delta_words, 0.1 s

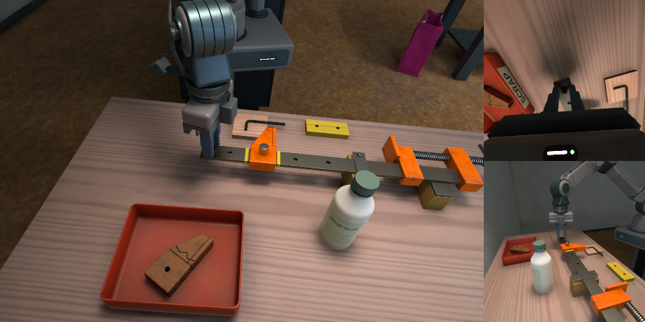R -37 405 400, 1 100 0, 31 0 95, 20. Camera 475, 4 74 67, 100 -5 0

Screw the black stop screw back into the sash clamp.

R right 0 tipnear 1 ccw 31
